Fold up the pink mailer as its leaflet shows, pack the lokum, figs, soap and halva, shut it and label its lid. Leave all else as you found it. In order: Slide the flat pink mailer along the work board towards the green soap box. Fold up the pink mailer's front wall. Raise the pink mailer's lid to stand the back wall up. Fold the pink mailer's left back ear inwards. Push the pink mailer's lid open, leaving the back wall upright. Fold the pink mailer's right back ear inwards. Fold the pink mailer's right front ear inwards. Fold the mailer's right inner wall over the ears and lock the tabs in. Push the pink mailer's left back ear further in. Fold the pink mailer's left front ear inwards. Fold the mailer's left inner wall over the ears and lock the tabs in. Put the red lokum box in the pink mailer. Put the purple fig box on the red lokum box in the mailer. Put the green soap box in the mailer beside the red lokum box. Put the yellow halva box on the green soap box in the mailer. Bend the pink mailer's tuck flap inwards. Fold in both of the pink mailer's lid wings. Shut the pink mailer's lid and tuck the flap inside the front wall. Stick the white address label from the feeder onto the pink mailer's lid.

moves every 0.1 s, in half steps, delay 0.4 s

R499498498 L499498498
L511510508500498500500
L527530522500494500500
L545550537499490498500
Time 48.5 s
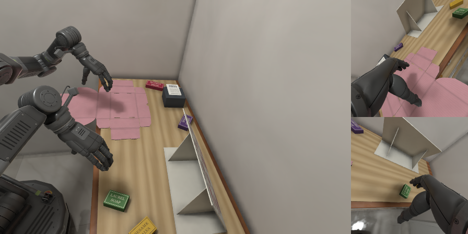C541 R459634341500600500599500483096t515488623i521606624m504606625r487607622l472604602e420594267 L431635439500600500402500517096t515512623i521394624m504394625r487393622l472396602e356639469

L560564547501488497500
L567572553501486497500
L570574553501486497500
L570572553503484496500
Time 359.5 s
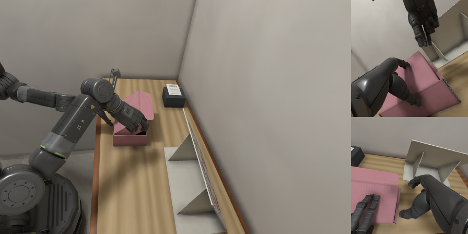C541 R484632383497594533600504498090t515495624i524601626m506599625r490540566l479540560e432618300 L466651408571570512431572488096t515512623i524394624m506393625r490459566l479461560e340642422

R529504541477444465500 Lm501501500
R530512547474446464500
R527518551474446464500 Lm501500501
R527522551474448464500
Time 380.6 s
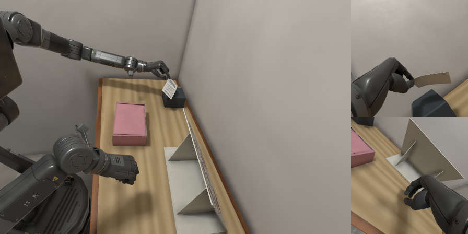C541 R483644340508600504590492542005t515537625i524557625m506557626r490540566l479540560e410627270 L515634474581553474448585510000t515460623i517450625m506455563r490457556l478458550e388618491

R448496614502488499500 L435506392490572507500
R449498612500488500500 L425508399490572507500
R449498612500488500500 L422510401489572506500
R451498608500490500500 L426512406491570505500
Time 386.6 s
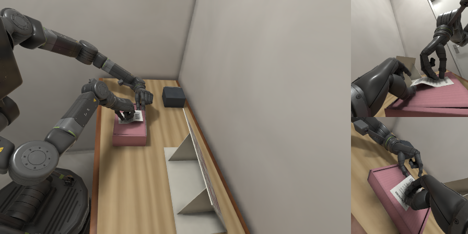C541 R470655414507600505581491558004t515538624i524557625m506557625r490540566l479539560e432617319 L487652429512546412461584538019t516478623i515431626m507457571r490459565l478460558e406618484

L494494535t498508501
L496484548
L504460550
Rt499494502 L513432550t496502500
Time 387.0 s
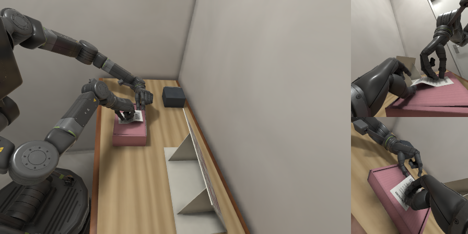C541 R470655414507600505581491558004t516538624i524557625m506557625r490540566l479539560e432617319 L486652430512546412461584538018t516477624i515431626m507457573r490460566l478461559e406618484

R505504497t498493502e501494502 L516420542t496498500
R518504499t498494502e509478504 L513432529t498496500
R535506502t497495501e518462508 L507456517t499496500
R556508502e519454515 L504480507t500495499
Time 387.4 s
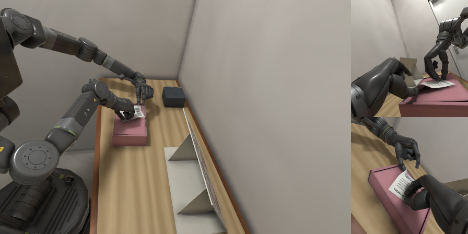C541 R470655414507600505581491558004t517538624i524557625m506557625r490540566l479539560e432617319 L487645440512546412461584538026t515485625i515431626m507457573r490460566l479461560e405614487

R566508505t496502499e512466523
R571508505t495504499e504478529 Lt501496499
R563506512t496505499
R553504519t497506499 Lt501498500
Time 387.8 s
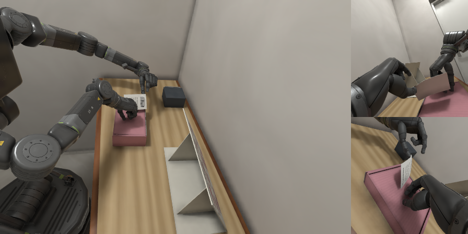C541 R478655415507600505581492558012t517530626i524557625m506557625r490540566l479539560e435610320 L489635445512546412461584539020t513480625i515431626m507457573r490460566l479461560e406609489

R534504534t498506499 Lt501499500
R507502546t499505499 L497498499t501499500
R475500543t501504499 Lt501500500
R451500522t503502499 Lt501500500
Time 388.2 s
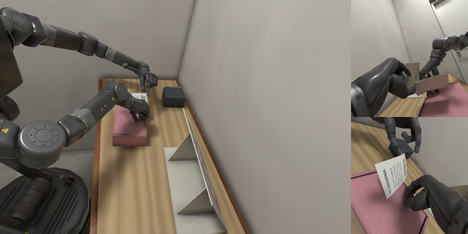C541 R490656419506600505581492558008t513534625i524557625m506557625r490540566l479539560e436605328 L489635445512546412461584539017t514477624i515431626m507457573r490460566l479461560e406609489

R437500497
R433500486t503499500e504514469
R433498486e504510473
R434498488t502496501e500512479 Lt501501500
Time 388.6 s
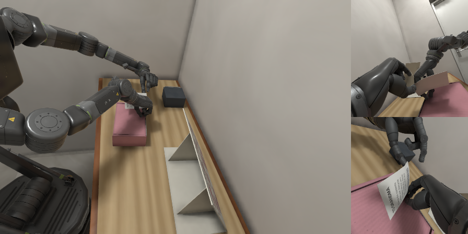C541 R485656426507600505581491558002t513540623i524557625m506557625r490540566l479539560e434605335 L489636445512546412461584538017t515476624i515431626m507457573r490460566l479461560e406609489

R437488484t501495501e502508478
R445466478t501494502e506496474 Lt500501500
R461444453t500497501e514484454
R477430419e521466425 L498496496
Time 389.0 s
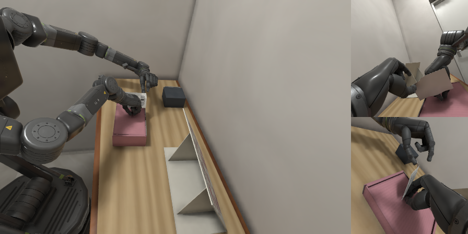C541 R473656424508600505581491557001t515541623i524557625m506557625r490540566l479539560e435608328 L489635445512546412461584539017t515476624i515431626m507457573r490460566l479461560e406609489

R486430394t499501500e526446400
R490430385e517444393
R490438397e506458406
R492450418e499470426
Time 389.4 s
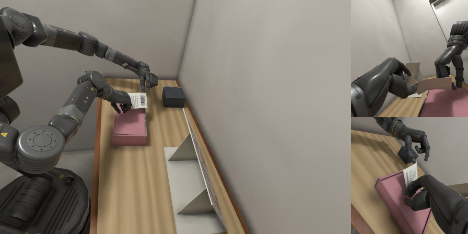C541 R464646415508600506581491558007t516536625i524557625m506557625r490540566l479539560e437606317 L489635445512546412461584538018t516477624i515431626m507457573r490460566l479461560e406609489

R495468448
R498482476
Lt499500501
hold
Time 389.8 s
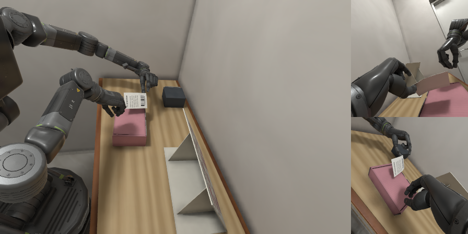C541 R462635394508600506581491557006t515536625i524557625m506557625r490540566l479539560e439597298 L489635445512546412461584539018t515477624i515431626m507457573r490460566l479461560e406609489

R499498498
hold
hold
Lt500500499
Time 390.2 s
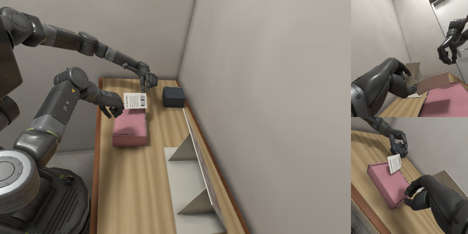C541 R462633391507600505581491558006t515536625i524557625m506557625r490540566l479539560e439596295 L489636445512546412461584539018t515478625i515431626m507457573r490460566l479461560e406609489

hold
hold
hold
hold
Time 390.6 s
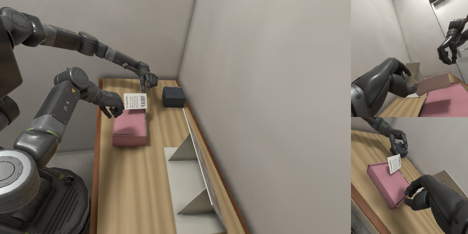C541 R462633391507600505581491558006t515536625i524557625m506557625r490540566l479539560e439596295 L489635445512546412461584539018t515477625i515431626m507457573r490460566l479461560e406609489

hold
hold
hold
R514506504504506503500 L494496480501506497500
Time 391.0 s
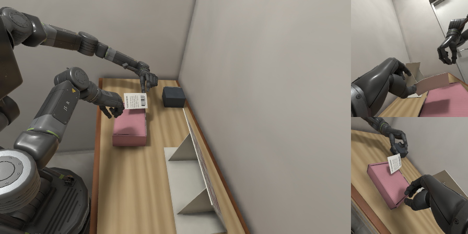C541 R462633391507600505581491558006t515536625i524557625m506557625r490540566l479539560e439596295 L489635445512546412461584539018t515477624i515431626m507457573r490460566l479461560e406609489

R529516512506510503500 L492496464503512496500
R540522515507514505500 L490496451504518495500t500499500
R543524517508516507500 L488496448505518493500
R546526518508518507500 L489498447505518493500
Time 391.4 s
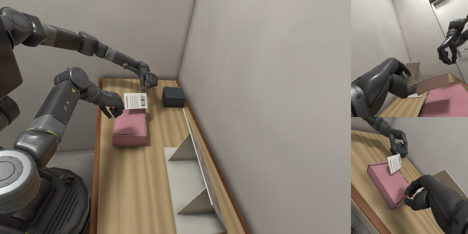C541 R463633392507600506582491556006t515536625i524557625m506557625r490540566l479539560e438596295 L489635444511546412462584539018t515477624i515431626m507457573r490460566l479461560e406609489

R546526518510518506500 L494502446505518493500
R546524518510518506500 L499504453503518494500
R546524518510518506500 L505508454504518495500
R540522515507516505500e500508530 L507510462504514495500t501501500
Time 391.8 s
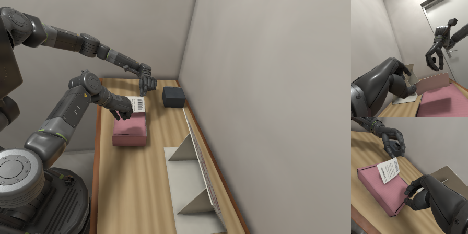C541 R474640396502599511589493545006t515536625i524557625m506557625r490540566l479539560e438601300 L487636432501549413472584547017t515477624i515431626m507457573r490460566l479461560e410610486

R532518512506512503500 L505508468503512496500
R515508508503508501500 L501504481
hold
hold
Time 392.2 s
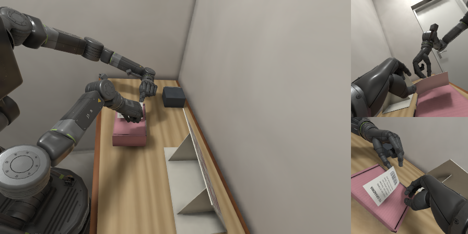C541 R483645400499599517594495534006t515536625i524557625m506557625r490540566l479539560e438604306 L488638424493551415481583552018t515477624i515431626m507457573r490460566l479461560e416612480

hold
Lt499500501
hold
L499498498
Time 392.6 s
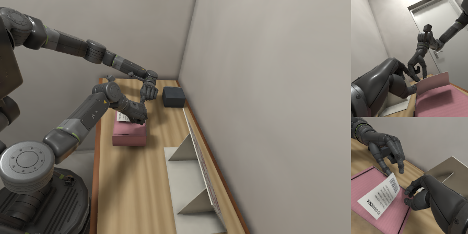C541 R484646401499598518595495531006t515536625i524557625m506557625r490540566l479539560e438604308 L488639422492552415483583552018t516477624i515431626m507457573r490460566l479461560e418613478

L499504498502500499500t500499500
L499512498
L498516501t500499499
L497516506
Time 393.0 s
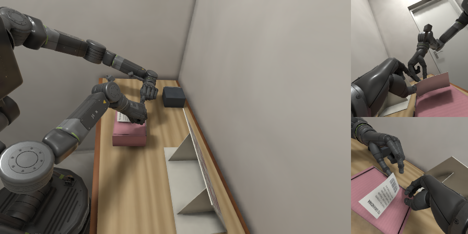C541 R484646401499598518595495531006t515536625i524557625m506557625r490540566l479539560e438604308 L488639422492552415482583552019t515478625i515431626m507457573r490460566l479461560e418613478

L495516512
R498498501 L495516512t500501500
R500502513 L497516511
R501508527 L496518509
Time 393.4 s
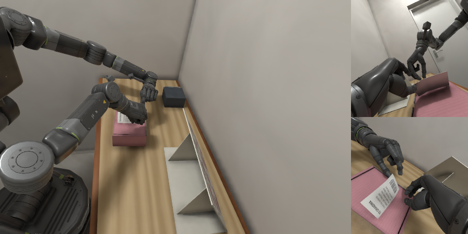C541 R484646401499598518595495531006t515536625i524557625m506557625r490540566l479539560e438604308 L488642423492552415483583553017t515476624i515431626m507457573r490460566l479461560e419614477

R501514536502500499500e504492537 L496518509
R502516538e506482536 L495518507
R502516533e503488535 L497518504
R497514529 L496516502
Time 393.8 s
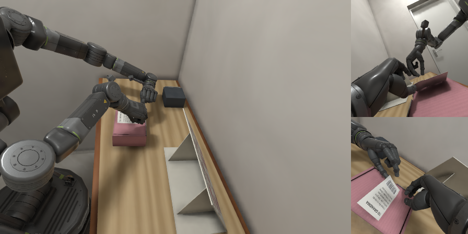C541 R485647404499598518595495532006t515536625i524557625m506557625r490540566l479539560e438605311 L488646426492552415483583553018t515477624i515431626m507457573r490460566l479461560e420615475

R496516522 L497508499
R497514520
R497508511 L496498497
R497500504
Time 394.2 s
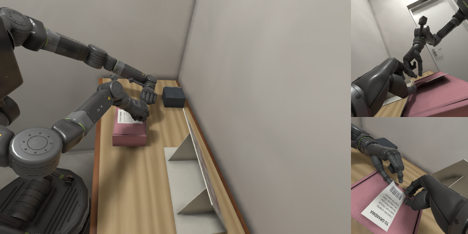C541 R485650412500598518595495531006t515536625i524557625m506557625r490540566l479539560e438603318 L487650427492552415483583553018t515477624i515431626m507457573r490460566l479461560e421617473

hold
hold
hold
hold
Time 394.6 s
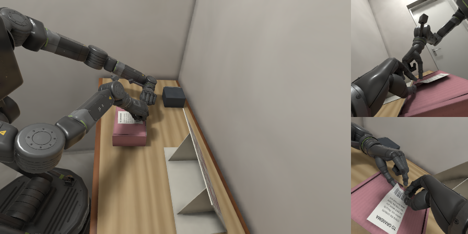C541 R485653414500598518595494531006t515536625i524557625m506557625r490540566l479539560e438604321 L487651427492552415483583553018t515477624i515431626m507457573r490460566l479461560e421617472

R496496497
hold
hold
Lt500501500
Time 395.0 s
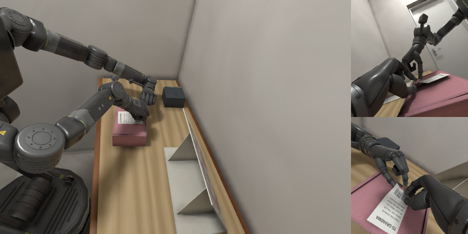C541 R485653414500598518595494531006t515536625i524557625m506557625r490540566l479539560e438604321 L487651427492552415483583553018t515477624i515431626m507457573r490460566l479461560e421617472

hold
hold
hold
R497504499497498499500
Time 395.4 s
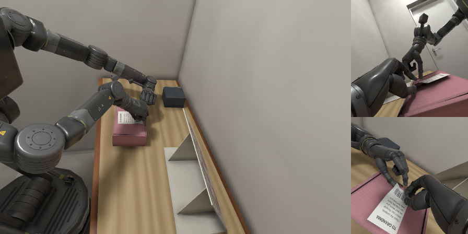C541 R485653414500598518595494531006t515536625i524557625m506557625r490540566l479539560e438604321 L487651427492552415483583553018t515477624i515431626m507457573r490460566l479461560e421617472

R497512499493498499500
R497516499490500499500
R497514499492500498500 Lt500499500
R499508498494500497500
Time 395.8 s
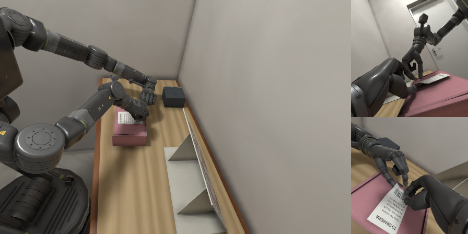C541 R485653414500599517595495532006t515536625i524557625m506557625r490540566l479539560e438604321 L487651427492552415483583553019t515478624i515431626m507457573r490460566l479461560e421617472

R495502498
R483502493
R467502490497500499500
R457500487
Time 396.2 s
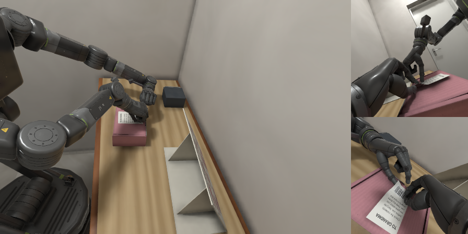C541 R485656414501599512594495533005t515537624i524557625m506557625r490540566l479539560e437604324 L487651427492552415483583553018t515477624i515431626m507457573r490460566l479461560e421617472

R449500486497500499500t500497501e501502486
R449502486496500500500t500496501e501500488
R449502486496500500500t500495501e500502491
R450502488496500500500
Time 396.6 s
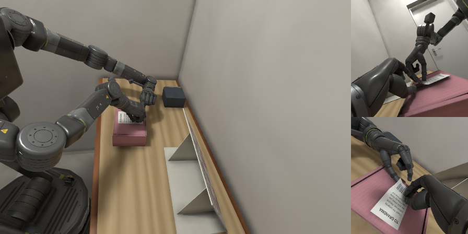C541 R480656413502599511594495533003t515539624i524557625m506557625r490540566l479539560e437605322 L487651427492552415483583553018t515477624i515431626m507457573r490460566l479461560e421617472

R452502494t499494501
R461504512497500499500t499493502
R472504529
R482504539t501492502
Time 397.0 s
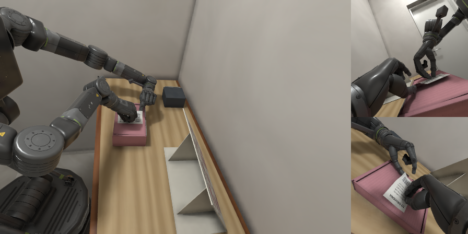C541 R471655411503600508594495533003t516540623i524557625m506557625r490540566l479539560e437605319 L487651427492552415483583553018t515477624i515431626m507457573r490460566l479461560e421617472

R488506541
R505506534t503494502 Lt501500500
R519506522
R526508502t505498501
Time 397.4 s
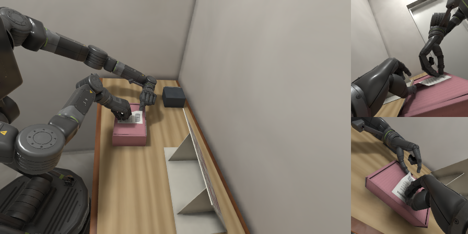C541 R465655416503600507594495533005t513537624i524557625m506557625r490540566l479539560e436606324 L487651427492552415483583553018t515477624i515431626m507457573r490460566l479461560e421617472

R528510485t507503500e504496491
R529510469t506507499 Lt499500500
R528510460t503510498
R534508466504502500500t499509498
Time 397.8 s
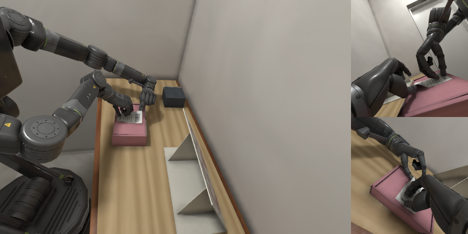C541 R468655420502600507594496533015t512527626i524557625m506557625r490540566l479539560e436605329 L487651427492552415483583553018t516477624i515431626m507457573r490460566l479461560e422617472

R539508479t497507498
R543506491505500502500t496504499 Lt499500500
R543504495t496503499
R539502497504500500500t496501500 Lt498500500
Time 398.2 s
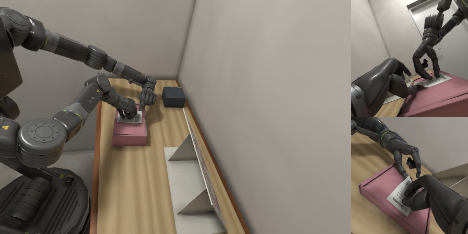C541 R474655415502600508594495533007t520535625i524557625m506557625r490540566l479539560e437604324 L487651427492552415483583553019t516478625i515431626m507457573r490460566l479461560e421617472

R533502498
R520502499t498499500m500503502 Lt499499500
Rt499498500m500503502
Rm500503502 Lt500498500
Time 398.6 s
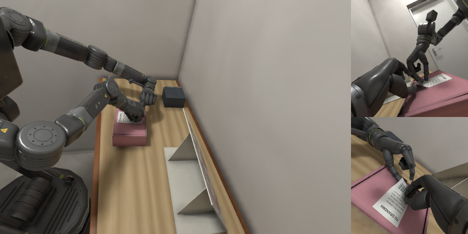C541 R482656414501599511594496532001t516539624i524557625m506555624r490540566l479539560e437604324 L487651427492552415483583553019t515478625i515431626m507457573r490460566l479461560e421617472

Rt499498501
Rm500504502
Rt499498501 L498496501502500499500t501498499
R499504498m500504502 L498496505504500500500
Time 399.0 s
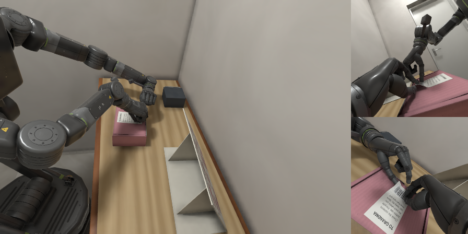C541 R485656414501599511594495532003t515538624i524557625m506555624r490540566l479539560e437604324 L487651427492552415483583553019t514478625i515431626m507457573r490460566l479461560e421617472

Rt499497501m501504502 L498496508507500501500
L497494511508500502500
Rm501504502 L498494513508500502500t501498500
Rt499497500 L496496509509500500500t501499500
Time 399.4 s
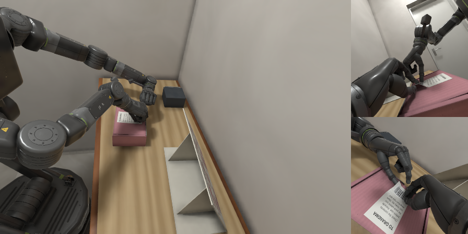C541 R485656414501599511594495532003t515538624i524557625m506556625r490540566l479539560e437604324 L487651427492553416483583554019t514478625i515431626m507457573r490460566l479461560e421617472

R498506496 L497498506509500500500
Rt500497500m500504501 L497496506507500501500t500499500
L497496506508500502500
Rt500497501 L498496508508500502500
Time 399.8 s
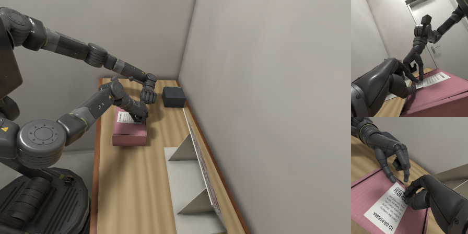C541 R485656414502599511594495532004t515538624i524557625m507557625r490540566l479539560e437604324 L487651430491558419482579558017t515476624i515431626m507457573r490460566l479461560e421615475

L497498506507500501500
hold
Rm500501501
Rt500496501
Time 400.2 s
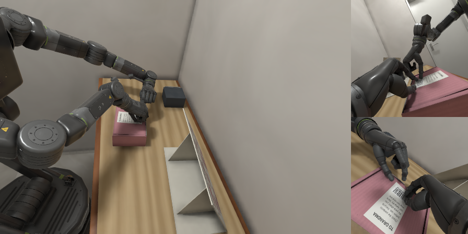C541 R485656414502599511594495532005t515537624i524557625m506558625r490540566l479539560e437604324 L487651432491562422481576563016t515475624i515431626m507457573r490460566l479461560e420613477

Rm500500501
L498494501t500503500i500497500
Rm500500501 L498482508t500508500i500492500
L499466519t500514500i500487500
Rt500497501 L502450529t500517500i500484500
R496506500m499500500 L506442536t500518500i500482500
